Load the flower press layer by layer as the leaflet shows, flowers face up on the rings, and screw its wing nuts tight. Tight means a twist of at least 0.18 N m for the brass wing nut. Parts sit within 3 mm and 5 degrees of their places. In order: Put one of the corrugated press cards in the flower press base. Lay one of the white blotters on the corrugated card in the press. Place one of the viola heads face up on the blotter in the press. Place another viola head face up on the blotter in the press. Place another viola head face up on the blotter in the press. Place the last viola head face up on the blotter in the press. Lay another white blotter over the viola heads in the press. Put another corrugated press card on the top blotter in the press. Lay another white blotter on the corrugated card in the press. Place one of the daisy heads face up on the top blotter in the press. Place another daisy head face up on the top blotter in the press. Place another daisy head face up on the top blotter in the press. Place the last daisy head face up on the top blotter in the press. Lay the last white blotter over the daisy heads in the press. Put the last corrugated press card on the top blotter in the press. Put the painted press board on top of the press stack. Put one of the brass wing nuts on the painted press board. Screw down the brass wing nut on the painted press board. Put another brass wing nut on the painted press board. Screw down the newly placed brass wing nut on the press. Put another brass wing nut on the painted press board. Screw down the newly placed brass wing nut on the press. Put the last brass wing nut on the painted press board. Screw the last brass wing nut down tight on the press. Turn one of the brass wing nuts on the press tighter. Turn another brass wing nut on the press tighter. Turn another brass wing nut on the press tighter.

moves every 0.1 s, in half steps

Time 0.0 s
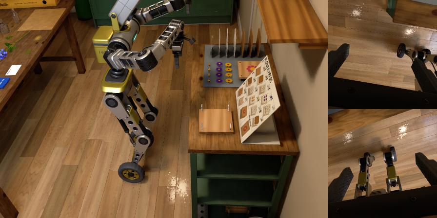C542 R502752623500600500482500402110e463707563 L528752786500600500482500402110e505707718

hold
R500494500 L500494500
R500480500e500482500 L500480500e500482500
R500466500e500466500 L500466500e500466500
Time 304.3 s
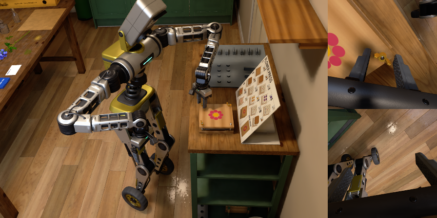C542 R454788492500600500445500416110e383725485 L530800583500600500439500579040e554724648

L500500500502388501500e502504501
L500500500500388500500
L500500500500388500500
L500500500500386500500
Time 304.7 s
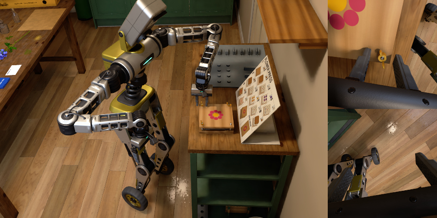C542 R454788492500600500445500416110e383725485 L530800583500600500400500508040e554725648

L500502500500386500500e500508503
L500500500500388500500
L500500500500388500500
L500500500500388500500e500504503
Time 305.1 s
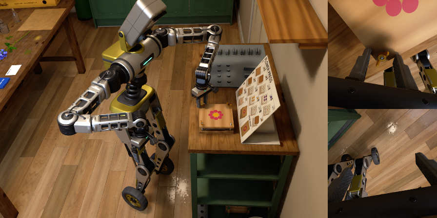C542 R454788492500600500445500416110e383725485 L530800583500600500428500430040e553728649

L500500500500388500500
L500500500500388500500
L500500500500388500500
L500500500500388500500e499510502
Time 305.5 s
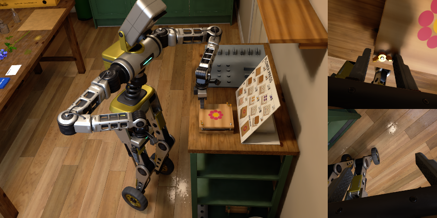C542 R454788492500600500445500416110e383725485 L530800583500600500504500400040e553730649

L500500500500386500500
L500500500500386500500e499508502
L500500500500396500500
L500500500498436499500
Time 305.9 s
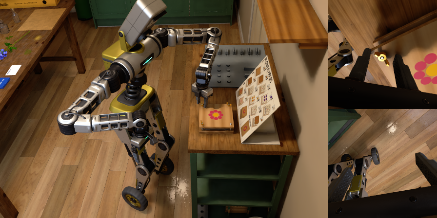C542 R454788492500600500445500416110e383725485 L530800583500600500576500435040e553732650

L500500500498476499500
L500500500500496500500
hold
L500500500500500500460
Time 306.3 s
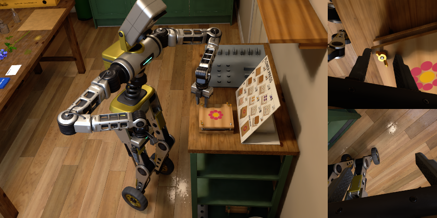C542 R454788492500600500445500416110e383725485 L530800583500600500582500443040e553732650

hold
hold
hold
L500500500500508500500
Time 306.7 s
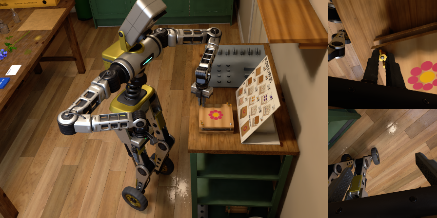C542 R454788492500600500445500416110e383725485 L530800583500600500583500444013e553732650

L500500500500548500500
L500502500500590500500e501490496
L500502500500608500500
L500502500500612500500
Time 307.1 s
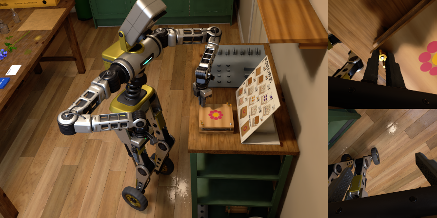C542 R454788492500600500445500416110e383725485 L530800583500600500541500409013e553731650

L501502498500614500500e501486493
L501502498500614500500
L501502498500612500500
L501502498500612500500
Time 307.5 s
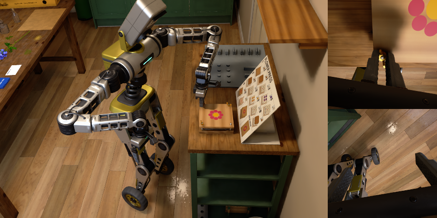C542 R454788492500600500445500416110e383725485 L530800583500600500459500409013e553728649

L501502498500612500500e501490496
L501502498500614500500
L500502497500614500500
L500502497500612500500e501490493
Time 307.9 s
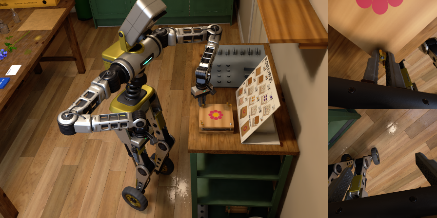C542 R454788492500600500445500416110e383725485 L530800583500600500405500470013e553727649

L500502497500612500500
L500502497500614500500
L500502497500614500500e501490496
L500502497499612502500
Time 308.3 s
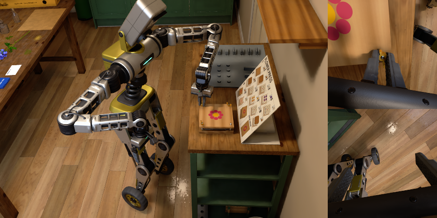C542 R454788492500600500445500416110e383725485 L530800583500600501414500551013e554725648

L500502497499612502500
L498502499500614500500e500490494
L498502499500614500500
L498502499500612500500
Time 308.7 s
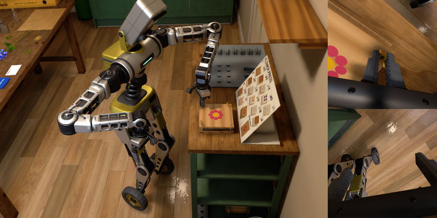C542 R454788492500600500445500416110e383725485 L530800583500600500481500598013e554723647

L498502499499612502500
L498502499499614502500e500490497
L498502499500614500500
L498502499500612500500
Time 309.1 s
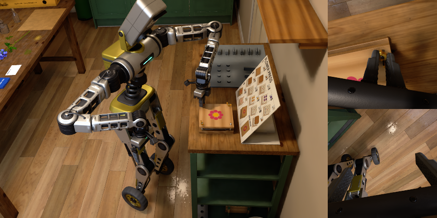C542 R454788492500600500445500416110e383724485 L530800583500600500561500579013e554721647

L498502499500612500500
L498502499500614500500e500492494
L500502500500614500500
L500502500500606500500
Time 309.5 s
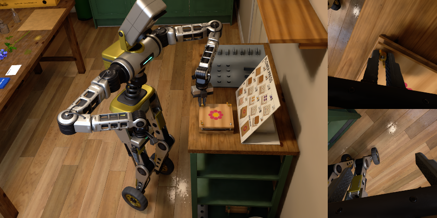C542 R454788492500600500445500416110e383724485 L530800583500600500598500518013e554719646

L500502500500566500500
hold
hold
L500502500500500500500
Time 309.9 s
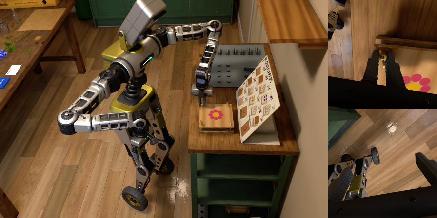C542 R454788492500600500445500416110e383724485 L530800583500600500598500478013e554719646

hold
L500502500500500500527
hold
hold
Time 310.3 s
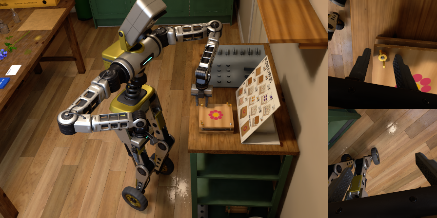C542 R454788492500600500445500416110e383724485 L530801583500600500597500477040e554719646

hold
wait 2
L503470505500496500500
L508446515500488500500
L525456545500466500500e491474560
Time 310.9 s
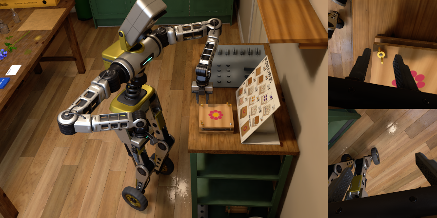C542 R454788492500600500445500416110e383724485 L531795584500600500598500481040e553717649

L539484578502444501500e483490591
L545502593502434501500e477506611
L545506596500432500500e467514611
L543508597500430500500e457514610
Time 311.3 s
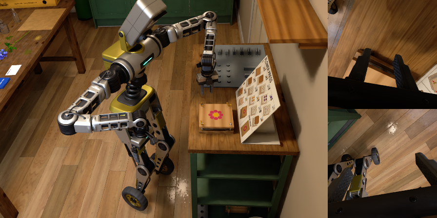C542 R455788492500600500445500416110e383725485 L540793603500600500596500527040e548717672

L541508597501430498500
L538508598501430498500
L535508601500430500500
L531508602502430501500
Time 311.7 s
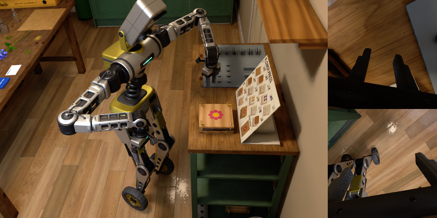C542 R454788492500600500445500416110e383725485 L548795624500600499569501572040e534722693

L528508603503430500500
L524508602503428500500
L520508603500428500500
L517508604500430500500e416530547
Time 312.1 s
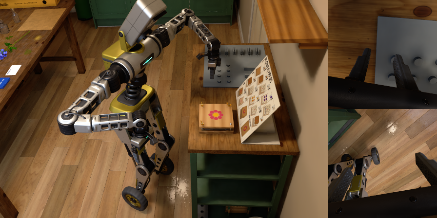C542 R454788492500600500445500416110e383725485 L553797647500600499522501598040e517727708

L516506605501428498500e418532538
L511508604503428500500
L507508606502430501500
L503508605500430500500
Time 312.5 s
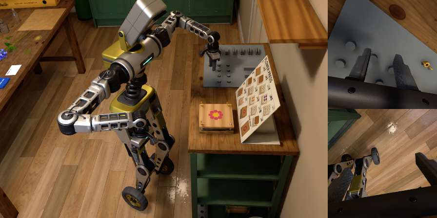C542 R454788492500600500445500416110e383725485 L555798670500600500468500595040e500733714

L500508605501428498500e437520512
L497508605503430500500e447520507
L496512601500434500500e451514505
L495524574500450500500e469508503
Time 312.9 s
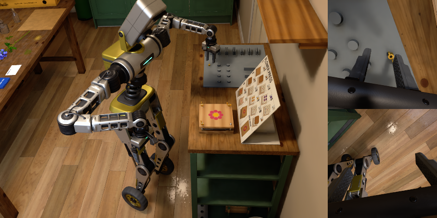C542 R454788492500600500445500416110e383725485 L555800692500600499425500566040e487736716

L497536544503470500500e490508499
L500526518503488500500
hold
L500500500
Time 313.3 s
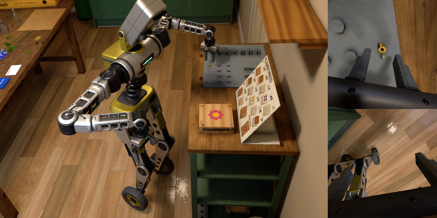C542 R454788492500600500445500416110e383725485 L554805698500600500416500555040e486738716

hold
L500502500500500500486
L501514498500494500500
L500528497500490500500
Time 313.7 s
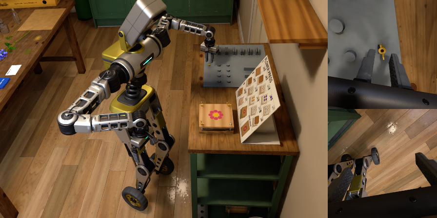C542 R454788492500600500445500416110e383725485 L554807698500600500415500552026e486738716

L498534499500492500500
L500532500
L500518500
L500506500
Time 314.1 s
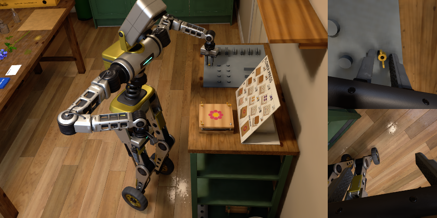C542 R454788492500600500445500416110e383725485 L554813698500600500414500550026e487738716

hold
hold
L500500500500500500474
hold
hold
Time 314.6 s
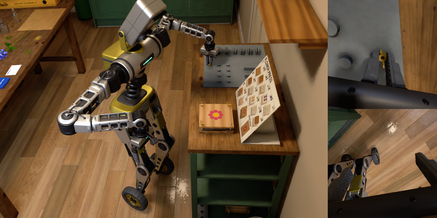C542 R454788492500600500445500416110e383725485 L554813698500600500414500550013e487738716

hold
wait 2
L500468497500498500500
L501438490500494500500e489502501
L501430464500476500500
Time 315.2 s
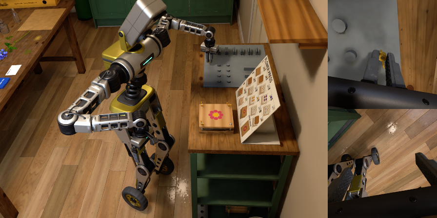C542 R454788492500600500445500416110e383725485 L554806697500600500413500549013e486738716

L503436437500456500500
L506460413500440500500
L506482397499430502500e551498493
L505494392499426502500e563498488
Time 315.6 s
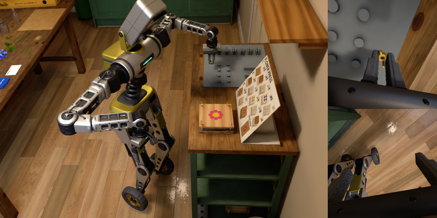C542 R454788492500600500445500416110e383725485 L555797677500600500400500502013e493737716

L505496392500424500500
L505496392498424499500
L507494393498424499500
L507494393497424500500
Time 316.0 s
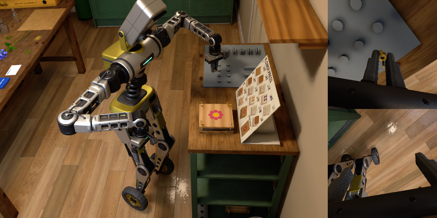C542 R454788492500600500445500416110e383725485 L557796657500600501411501455013e510732711

L505496392497424500500
L504496393500424500500
L504496393500424500500
L505496392497422500500
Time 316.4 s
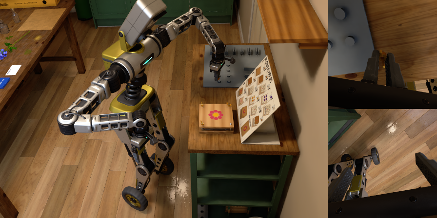C542 R454788492500600500445500416110e383725485 L558795630500600501455501411013e531722697

L507494393497422500500
L507494393498424499500
L505496392498424499500
L505496392498424499500
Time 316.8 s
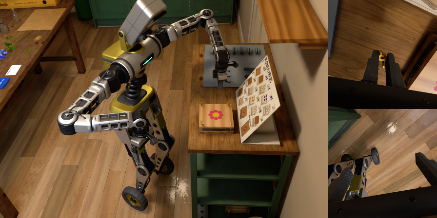C542 R454788492500600500445500416110e383725485 L559794607500600501510501401013e545717677

L507494393498424499500e537484398
L507494393497424500500e528486396
L507494393498426499500e520492399
L504496393500426500500e513496395
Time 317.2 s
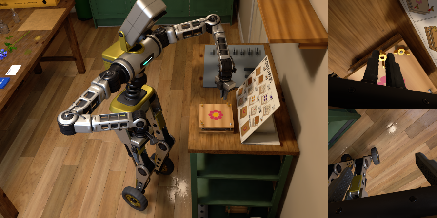C542 R454788492500600500445500416110e383725485 L561793587500600500556500417013e552714654

L504496393500424500500
L505494392498424499500
L505494392498426499500
L506496395498426499500
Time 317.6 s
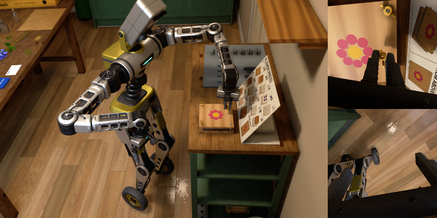C542 R454788492500600500445500416110e383725485 L562792560499600501594501467013e552715631

L506500400498428499500e475510397
L504516424498446499500
L503530453498466499500
L506524481498484499500
